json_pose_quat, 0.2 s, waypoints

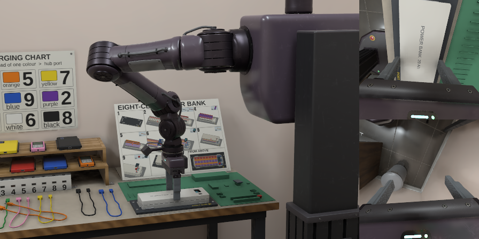R 559 -332 174, 0 0 -100, 90 44 0, 110. L 344 272 40, 1 0 -100, 100 0 1, 79. Base. Camera -1245 680 576, 95 -26 -18, -27 -96 -1
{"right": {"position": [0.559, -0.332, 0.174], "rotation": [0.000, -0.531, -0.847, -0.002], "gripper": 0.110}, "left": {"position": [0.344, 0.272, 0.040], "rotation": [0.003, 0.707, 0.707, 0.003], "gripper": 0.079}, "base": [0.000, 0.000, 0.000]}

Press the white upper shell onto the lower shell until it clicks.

{"left": {"position": [0.344, 0.272, 0.029], "rotation": [0.003, 0.707, 0.707, 0.001], "gripper": 0.069}}
